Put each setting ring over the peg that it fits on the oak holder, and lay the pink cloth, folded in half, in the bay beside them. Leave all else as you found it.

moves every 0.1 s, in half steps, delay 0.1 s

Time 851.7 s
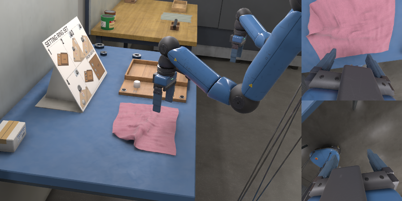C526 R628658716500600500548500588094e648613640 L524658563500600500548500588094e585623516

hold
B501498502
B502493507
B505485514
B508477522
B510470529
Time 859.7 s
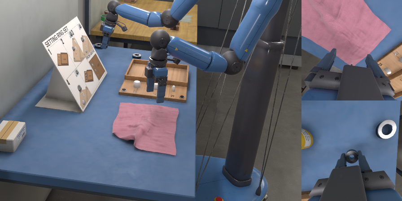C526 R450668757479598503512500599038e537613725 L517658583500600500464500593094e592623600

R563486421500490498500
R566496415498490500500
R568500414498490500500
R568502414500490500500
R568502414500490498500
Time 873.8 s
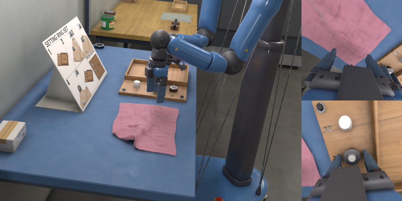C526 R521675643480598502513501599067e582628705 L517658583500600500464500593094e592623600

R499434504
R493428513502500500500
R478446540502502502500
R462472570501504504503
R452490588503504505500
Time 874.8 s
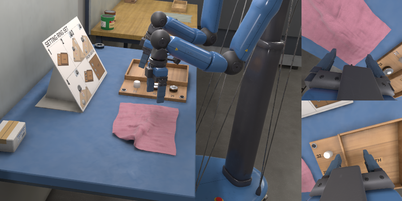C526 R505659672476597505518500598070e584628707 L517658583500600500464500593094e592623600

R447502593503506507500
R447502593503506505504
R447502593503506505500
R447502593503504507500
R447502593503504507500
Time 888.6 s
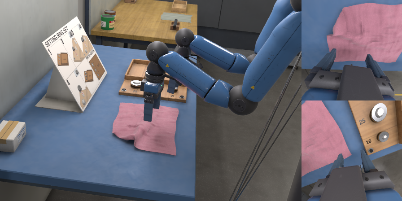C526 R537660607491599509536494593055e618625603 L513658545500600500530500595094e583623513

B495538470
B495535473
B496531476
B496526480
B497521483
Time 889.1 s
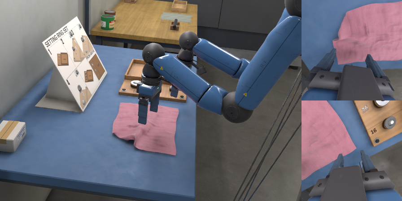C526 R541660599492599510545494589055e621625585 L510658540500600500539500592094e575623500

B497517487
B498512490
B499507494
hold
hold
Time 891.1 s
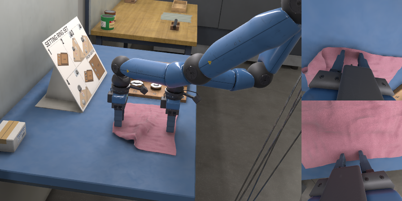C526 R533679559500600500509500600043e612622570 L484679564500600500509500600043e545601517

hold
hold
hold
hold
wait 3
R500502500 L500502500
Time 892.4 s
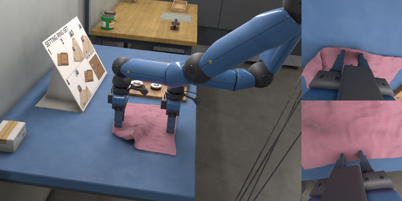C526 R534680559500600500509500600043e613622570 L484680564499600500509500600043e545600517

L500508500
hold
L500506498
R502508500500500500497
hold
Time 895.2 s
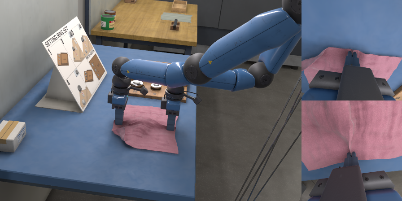C526 R534680559500600500509500600003e613622570 L484680564499600500509500600003e545600517

R503464507499492516500 L502464492500492498500
R502440511498488518500 L500440488500488500500
R502424513499486516500 L501424486500486502500
R500418510501486516500 L501418486503486505500
R500416508500488518500 L500416490507488507500
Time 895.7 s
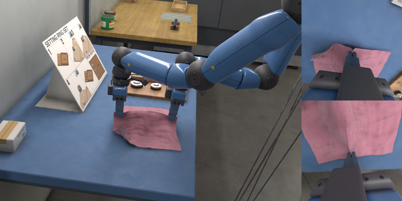C526 R534670561489599498502502600003e619625571 L484670562500600500502500600003e548605514

R501414506500492518500 L499412494506492509500
R499410504501496516500 L499410496506496509500
R500410502499498516500 L498408498508496510500
R500410502498498518500 L498410498508496510500
R502414502499498516500 L500414498508498510500
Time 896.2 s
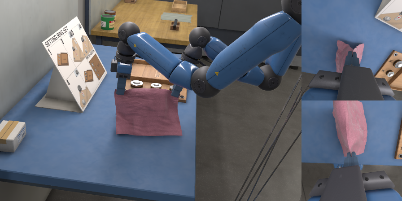C526 R534643563470595497494502600003e621625572 L484643559490599507494492600003e551608510

R502422502500498512500 L500422498508498510500
R500440502500498512500 L498440500508498510500
R498460500500498512500 L498460500506500509500
R500480500500498508500 L500480500503500507500
L500494500502500502500
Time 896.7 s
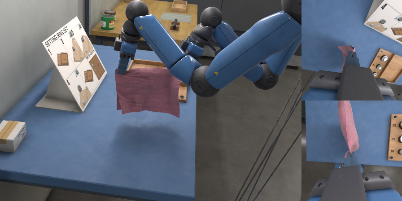C526 R534625563458591495492501600003e618624572 L483625559481597514494484599003e551608510

hold
hold
hold
B501499498
B504494494
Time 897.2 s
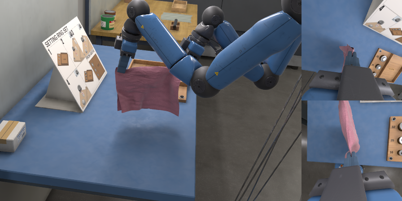C526 R534624563457590495491501600003e619624572 L483624559480597515494483598003e551608510

B510487488
B516479482
B520472476
B524466471
B527462466
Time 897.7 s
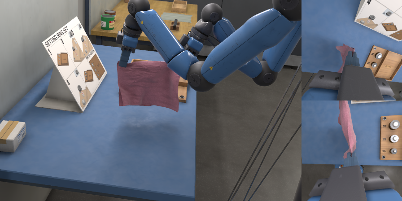C526 R535624578456590498497500600003e620624583 L484624577481597517499483599003e549608525

B529458463
B530456462
B531455461
B531456460
B530457461
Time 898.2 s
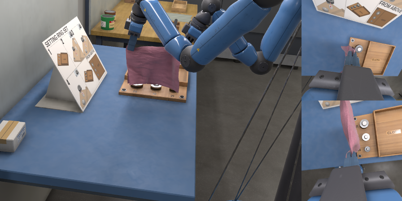C526 R541624622457590504511501599003e626624614 L491624628483597519513483598003e548608567

B528459464
B525463468
B522469472
B518475478
B513482484
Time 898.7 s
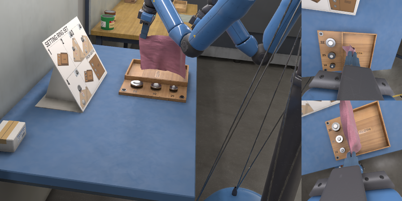C526 R552624658457590509523501597003e636624641 L503624670485597520525484595003e552608605

B508489489
B504496495
hold
hold
hold
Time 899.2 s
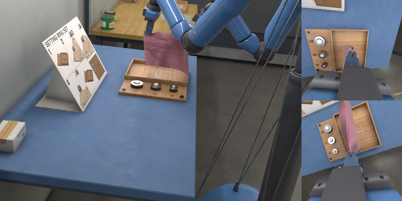C526 R557624670458590511527501596003e639624648 L508624685486597521529484594003e554608615

R502500500500502500500
hold
R502500502
hold
hold
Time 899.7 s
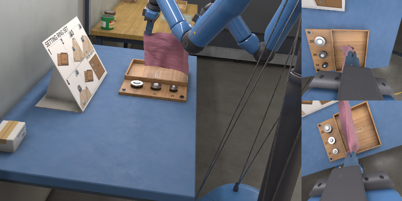C526 R557624670458590512528501596003e639624647 L508624684486597521529483594003e554608614

hold
hold
R498498510502498502500 L496498507498498498500
R494498521504496503500 L491498513495496495500
R489498533504494499500 L486498520491494494500
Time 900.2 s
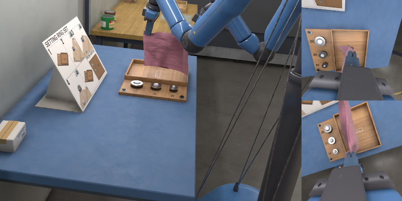C526 R557624670458590512528501596003e639624648 L508624684487597521529483594003e553608615

R484498540503494495500 L482498527489492492500
R482498547504492491500 L480498531489490492500
R482498549506492491500 L477498532489490492500
R482498551508492491500 L479498535487490491500
R483500554508492489500 L480500537487490491500
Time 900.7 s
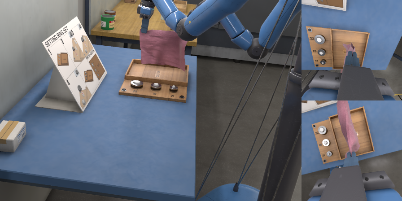C526 R552624682461591512521496598003e632622653 L503624692494599510520492598003e547597625

R489506565505494487500 L486506550491490492500
R493514574503496484500 L492514562495492495500
R500524573501496484500 L499524565502496502500
R507532567501500486500 L506532564509500506500
R509532557498502487500 L509534559513500507500
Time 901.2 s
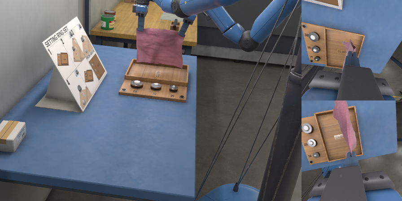C526 R549627701473595513513490599003e624616662 L499627707498600503512498599003e542576637

R506532544496500487500 L509532547513500507500
R502534513496500489500 L503534515
R498534481498500489500 L497538483500500498500
R496532458498500489500 L494534460497500493500
R494528448498500487500 L494528448495500493500
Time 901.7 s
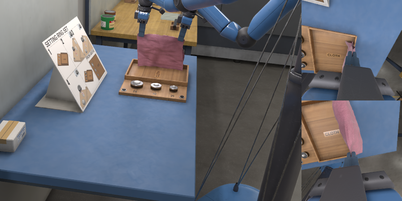C526 R551637708485598511513491599003e622614665 L500637714495599509512491599003e543573640

R493526445498500487500 L494528446497500493500
R494530448500502488500 L494532448499500494500
R496538450504502489500 L494538448505500497500
R496542450507500487500 L496542450511500498500
R496544450510500490500 L496546450513500498500
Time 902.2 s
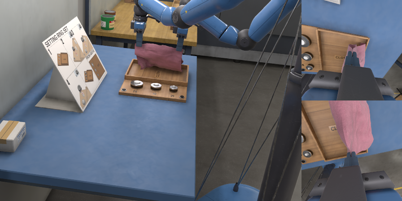C526 R549645695495599510513490599003e620615659 L499645702501600508512492599003e543590629

R493546452513500495500 L495546452515500497500
R495548454515500495500 L495548454517500497500
R496548456517500497500 L494548456519500498500
R496548458518500500500 L494548458519500498500
R496546460519500498500 L496546460519500498500
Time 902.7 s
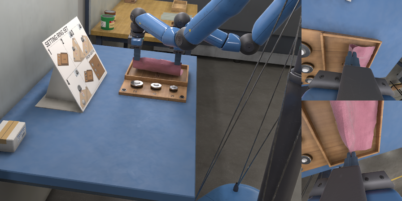C526 R547659681503597524512476596003e622617650 L497659687503597524512476596003e547607612

R495544462519500498500 L495544462518500500500
R494540466516500499500 L494542466516500499500
R497532473515500499500 L497534473515500499500
R498524479510500500500 L498526479511500498500
R498514487 L498514487506500499500
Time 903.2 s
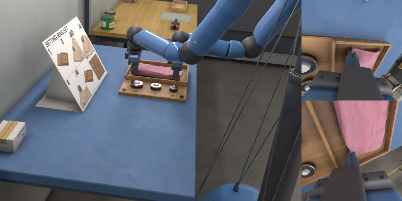C526 R546671671505591540511460591003e623618643 L496671677505592540511460591003e551615599

L500504498
hold
hold
hold
R500500500502500498520 L500498498500500500519
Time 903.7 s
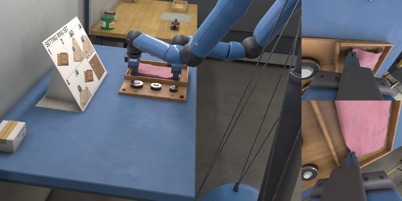C526 R546673670505591541511458590003e623618642 L496673676505591542511458590003e552616597

hold
L500500500
hold
hold
hold
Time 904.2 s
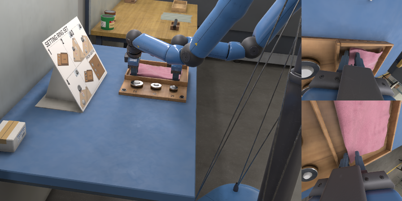C526 R546673670506590542511457590023e622618642 L496673676505591542511458590022e552616597

R501492496 L501492496
R500474488 L500476488
R497456483500500500514 L498458481500500500515
R498440481 L498440481
R499428484500500500540 L499426485500500500540
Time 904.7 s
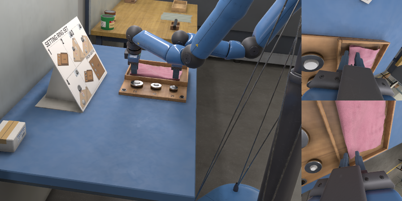C526 R545666667505590542511457590023e622618641 L495666673505590542511457590022e552617596

R500418492500500500540 L499418494498500500540
R500418498500500502540 L500418500498500498540
R500430500501498506540 L500430502500500498540
R500450500502498509537 L500452500500500500540
R500478500 L500476500500500500540
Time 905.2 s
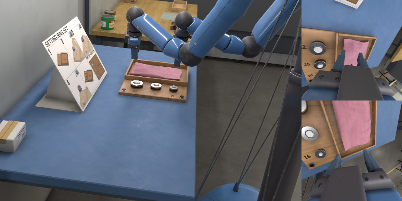C526 R545647665502591542511458590071e620617641 L495647672505591542511458590040e550616597

L500492500500500500540
R500500502 L500500500
hold
hold
hold
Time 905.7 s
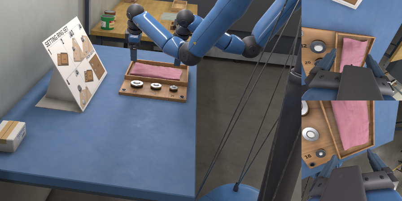C526 R545644665500590543512457590094e621617641 L495644672505591542511458590094e550615597

R502516502492500500495 L502516502492500500495
R501536504484500499500 L501536504484500501500
R502554509478498500500 L502552509479500502500
R502564511471498500500 L502564511475500503500
R502566509469500500495 L504566511471500504495
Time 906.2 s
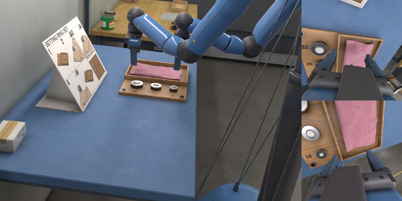C526 R545653667500595530511470595089e622618643 L495653673504595530511470595089e549614600

R502562509472500498500 L502562509473498505500
R503550507478498500495 L501550506479498504495
R501536504484498501500 L501536504483500503500
R500518502492500500495 L502518502491500502495
hold
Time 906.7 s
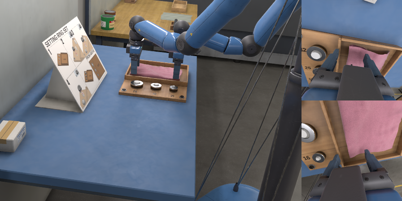C526 R546667669501600509511491599074e623618648 L496667675501600509511491599074e548609609

R500498498500500500495 L500500498500500500495
L500498498
R500500500500500500495 L500498498500500500495
hold
R500498500500500500495 L500500500500500500495
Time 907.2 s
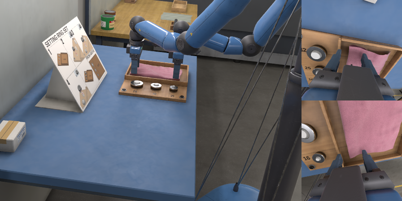C526 R546667669501600509511491599064e623618649 L496667675501600508511491599064e548608610

hold
R500500500500500500495 L502498500500500500495
hold
R500500500500500500495 L500500500500500500495
hold
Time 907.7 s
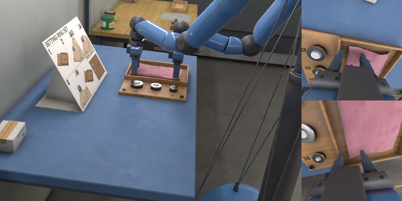C526 R546667669501600509511491599049e623618649 L496667675501600508511492599049e548608610

R500498500500500500495 L500500500500500500495
hold
R502500498500500500495 L500498500500500500495
R502500498
R500500500500500500494 L500500498500500500494
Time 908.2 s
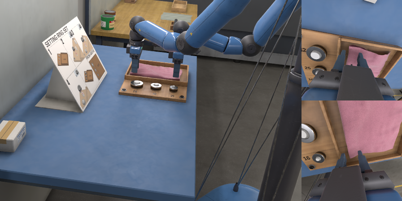C526 R546667669501600509511491599039e623618649 L496667675501600508511492599039e548608610

hold
R500500500500500500497 L500500500500500500497
R500508500 L500508500
R500518500 L500518500
R502524500 L500524498
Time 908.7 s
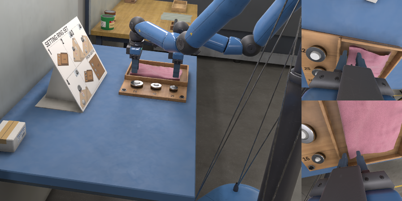C526 R546669669501600509511491599030e623618649 L496669675501600508511492599030e548608610

R502524500500500502500 L500524498
R500524500 L500524498
R500522500 L500522500
R500514500 L500512500
hold
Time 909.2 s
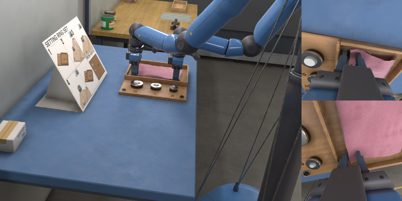C526 R546675669501600508511491599030e624619649 L496675675501600508511492599030e547608610

hold
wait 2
L502500500
R500502500 L500504500500500498500
R500504500 L500506500
R500506500 L500504500
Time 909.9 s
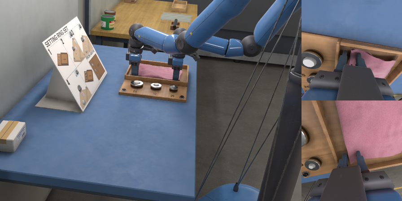C526 R546676669501600509511491599030e624619649 L496676675502600508511491599030e547608610

R500504500500500500484 L502504500500500500483
R500504500
hold
hold
L500504500
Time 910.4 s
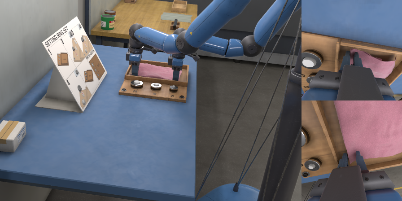C526 R546676669501600508511492599020e624618649 L496676675501600508511491599014e547608610

hold
R502506502 L500506500
L500506502500500500500
hold
L500508500
hold
R501506504 L500506502
R501506506 L501506504
R502506509 L501508506
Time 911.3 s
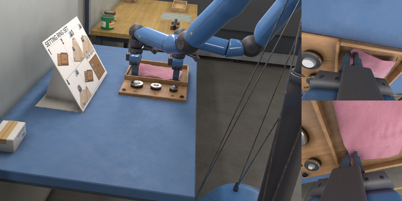C526 R546676669500600509511491599015e624618649 L496676675501600509511491599014e547608610

R502506509
R502506509 L501506504
R500508508500502500497
R501508506500502500496
R501506504500500498508
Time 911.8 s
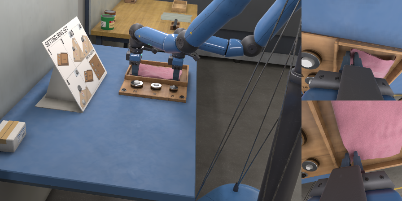C526 R546676671500600509511491599015e624618649 L496676676501600509511491599014e547607611

hold
hold
R502508502
R500500502 L500502502500500500500
hold
R498502502
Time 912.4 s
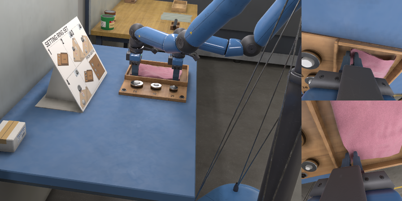C526 R546676671501600509511491599013e623618649 L496676676501600509511491599014e547607611

hold
hold
R501500504 L500500502
R502500509500500500496 L500500502500500500496
hold
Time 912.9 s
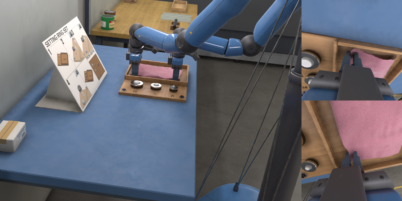C526 R546676671501600509511491599013e623618649 L496676676501600509511491599013e547607611

L500500500500500500496
R500500500500500500497 L500500500500500500497
hold
R500500500500500500497 L500502500498500500497
hold
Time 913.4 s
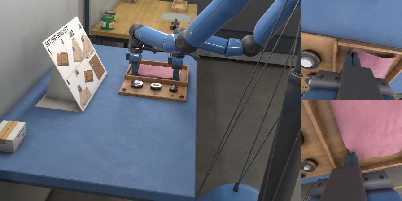C526 R546676672501600509511491599003e623618650 L496676676501600509511491599005e547607611

hold
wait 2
R501486506502500500504 L500490508502500498504
R500470510504500499500 L503474517504500499500
R501456516504502499500 L504460523506502499500
R502446521506502499500 L503450527509502498504
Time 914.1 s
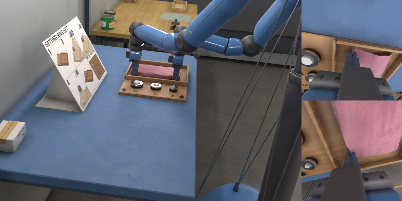C526 R546673673501599511511489599002e624618650 L496673678501599510511490599003e547607611

R503440525506500499500 L504442531511500498500
R504438529506500499500 L506438534513500498500
R506438534508500500500 L505436536513500498500
R505438536508500500500 L505436538515500499500
R504436540508500502500 L505436538515500499500
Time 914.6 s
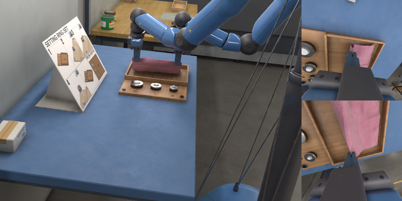C526 R547656681501599517512483598003e622617651 L497657687503598520512479597003e546605613

R504438540509500504500 L504438540515500497500
R506440542511500508500 L504440542515500497500
R507442546512500511500 L505442546515500499500
R506446550512498511500 L506446550515500499500
R506452554510498510500 L507450555515500499500
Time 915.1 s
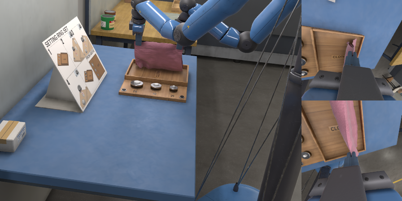C526 R549639692496597526513475596003e620616655 L498640698504594534511466593003e545601617

R507460558509500506500 L507460556515500497500
R508470563508502500500 L506468560517500497500
R507482565505502493500 L506480560516500499500
R509492565502502490500 L508492561516500499500
R509498565500502488500 L508500561515500499500
